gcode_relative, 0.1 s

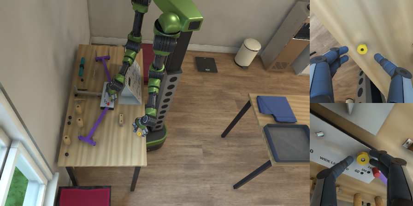R 337 39 865, 1 2 -100, -31 95 2, 35, tips 0 -27 146, 12 26 147, -12 26 147. L 198 382 855, -4 4 -100, 59 -81 -5, 58, tips 0 38 145, 12 -37 147, -12 -37 147. Base. Camera 579 1161 2446, -29 -51 -81, -94 31 15

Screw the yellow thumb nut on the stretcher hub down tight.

T1 G91 G1 X-0.4 Y-0.2 Z-0.5 A0.0 B0.0 C-0.7 S25.4
T1 M100 (thumb) 0.0 2.5 0.0
T1 M100 (index) 0.0 -2.9 0.0
T1 M100 (middle) 0.0 -3.0 0.0
T2 G91 G1 X0.0 Y0.0 Z0.0 A0.0 B0.0 C0.0 S58.6
